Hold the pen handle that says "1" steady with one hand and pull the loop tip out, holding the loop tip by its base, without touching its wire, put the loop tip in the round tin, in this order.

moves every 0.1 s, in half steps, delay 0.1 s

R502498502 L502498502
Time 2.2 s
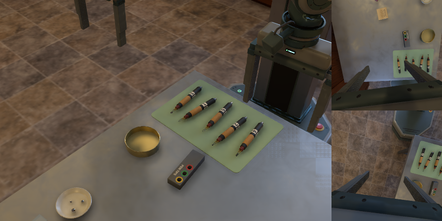C543 R460641469500600500579500438128e456591552 L558634386500600500422500562128e642578400

R504500499500510500500 L499500506498500502500
R511502494500526500460 L496504511497502504460
R520508487500550500460 L490510521493504505460
R528512480500574500460 L485516528490506509460
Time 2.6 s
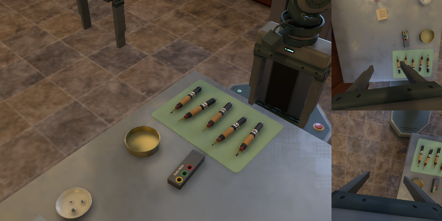C543 R460641468500600500572500431110e456591552 L558635387499600499422500562088e642578400

R537518474500594500460 L479524541488506510460
R546524467500604500460 L471530552488508512473
R555528461500610500472 L467534561488508512500
R560532456500612500500 L464538567488508512500
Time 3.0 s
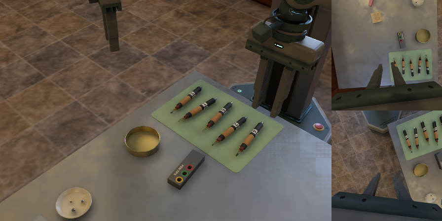C543 R467645463500600500522500402032e457593547 L553640394493599491425500566032e643581400

R565532452500612500500 L462540571488508512500
R565534452498612500500 L461540572487508514500e475516502
R565534452498612502500 L461540572487508514500e471516503
R565534454500612502500 L462540571487508514500e465524504
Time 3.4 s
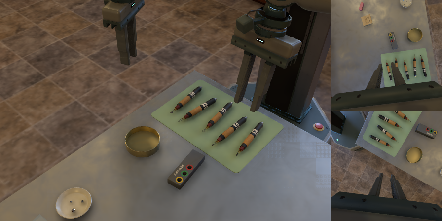C543 R479651454500600500453500411028e461597538 L546647407485597483428500569032e640584400

R567534455500612500500 L462540571488508512500e459530505
R565534454498614500500 L460540570487508514500e456528507
R567538455498614500500 L460542570489508514500
R566538457498612500500 L458542570489508514500
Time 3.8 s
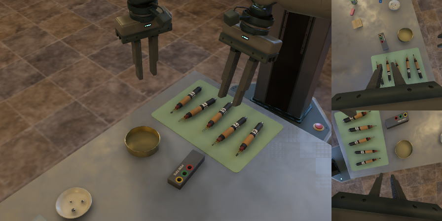C543 R490658446500600500407500463028e466601528 L538655419476594476431501573032e633588400

R566538459500612500500 L458544568489508514500
R567540463500612500500 L456546566490508512500
R565542466500608500500 L457546562490508510500
R560540470498602502500 L458546558492506509500
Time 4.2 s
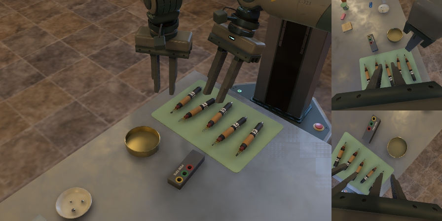C543 R504666438500600501408500540028e474609516 L529664432466590471435500576032e621596403

R553538477498586502500 L463542548
R545532483498566502500 L469538537
R534526492500540500500 L476530524
R525518496500520500500 L481522515e478512510
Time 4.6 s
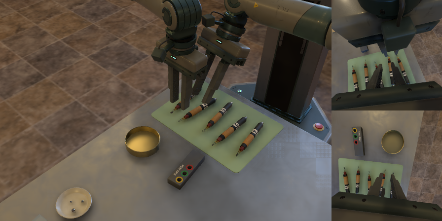C543 R511673434500600500433500574028e478613512 L524671439464588470436500577032e614601406

R514510498 L488512508
hold
hold
R502498502 L502500500
hold
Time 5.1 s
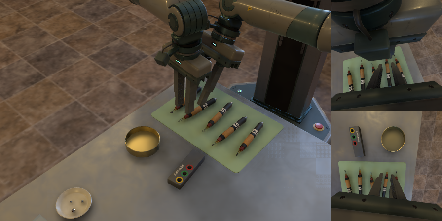C543 R514675434500600500437500578028e480615511 L521674440464588470436500577032e611603408

hold
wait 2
R501496504 L502496502
hold
L502496502
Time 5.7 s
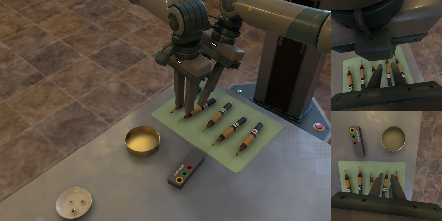C543 R514675434500600500437500577028e480615511 L521674440464588470436500577032e611603408

hold
hold
R500506500 L502508502
R500518500 L502518502
R500532500 L502532502
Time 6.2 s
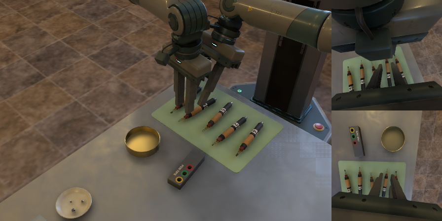C543 R514676434500600500437500577028e480616511 L522675440464588470436500577032e611604408

R500540500500498498500 L500540500
R500538500 L500540502
R502532500 L500532502
R502524502 L502522502
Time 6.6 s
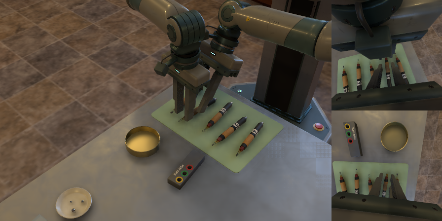C543 R514682434501600501436500577028e481619512 L521681440464588470436500577032e611608408

R502516502 L502514502
L502508502
hold
R500500500
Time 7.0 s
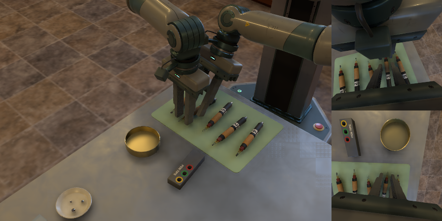C543 R514685434501600500436500577028e481621512 L521684440464588470436500577032e611611409

L502498500500500500468
hold
R502498502
hold
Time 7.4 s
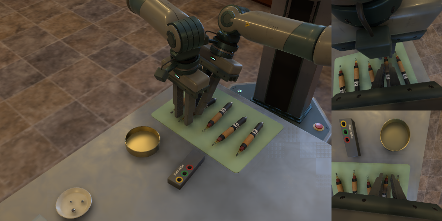C543 R514685434501600500436500577028e481621512 L522684440464588470436500577015e611611409

hold
hold
R502498502498502502500
R502498502498502502472
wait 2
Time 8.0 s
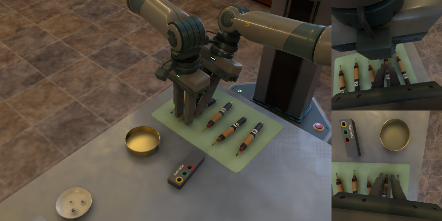C543 R514685434500600500437500577026e481621512 L522684440464588470436500577015e611611409

hold
hold
R500498500
R498498498
R495498495
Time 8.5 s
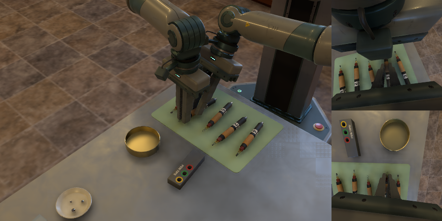C543 R514685434500600500437500577009e481621512 L522684440464588470436500577015e611611409

R491498494
R487498492
R484498489
R476498484
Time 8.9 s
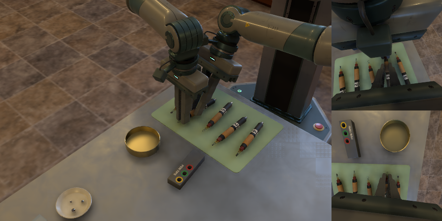C543 R513685433501600500437500577009e481621512 L521684439464588470436500577015e611611409

R471494479
R479482482
R484468487
R491462492
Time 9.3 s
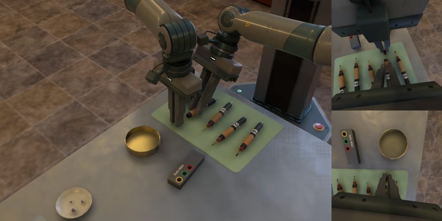C543 R508684429500600500437500577009e482619511 L522684440464588470436500577015e611611409

R494464497
R498476500
R500486500
hold
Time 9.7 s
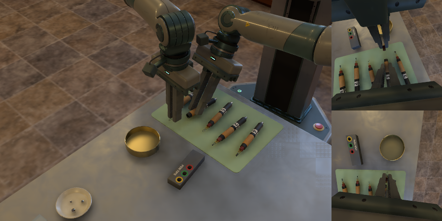C543 R507678428500600499437500577009e481616510 L522684440464588470436500577015e611611409

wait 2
R498492500 L502498502500500500517
R494486497
R489478492
R482474487
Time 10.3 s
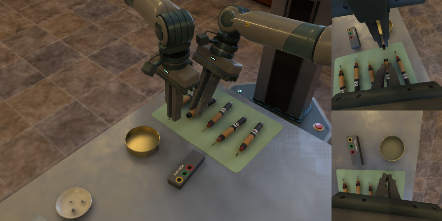C543 R506677428500600499437500577009e481614509 L522684440464588470436500577015e611611409

R471472481
R460474473
R449482465 L500488500
R444490458 L502476500
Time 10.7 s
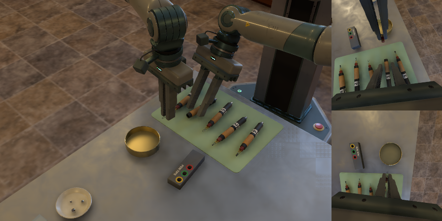C543 R502673424500600500437500577009e482611507 L522684440464588470436500577032e611611409

R444500460500500502500 L506456499e505470493
R449506465 L515442496e514462488
R458514471 L531432487e529456483
R469516478 L544434481e544456477
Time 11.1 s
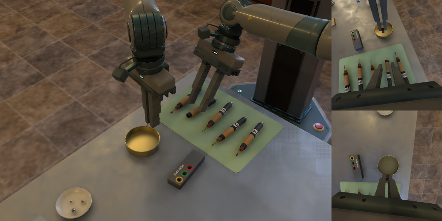C543 R492673417501600501437500577009e487608502 L523678440464588470436500577032e612606408

R478516486 L553446477e553460477
R487512492 L555460477
R493506495 L546472481
R498502500 L533480487500500500500
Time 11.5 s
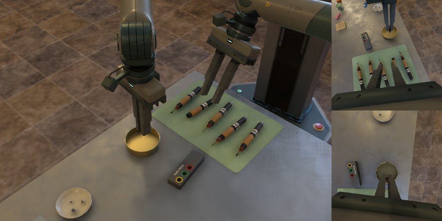C543 R487676413500600500437500577009e491608499 L532667435464588470436500577032e624598403

L517488495
hold
hold
hold
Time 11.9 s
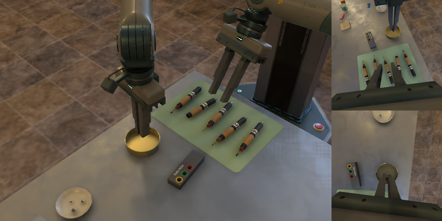C543 R487676413500600500437500577009e491608498 L535666434463588470437500577032e626597402

R501506504
R502514502
R500526502
R500532502
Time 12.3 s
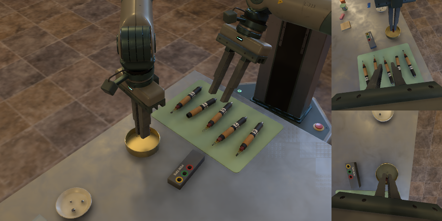C543 R487679413500600500437500577009e492610498 L535666434464588470436500577032e626597402

R502532502500500500500
R502526502
R502520502
R502514502
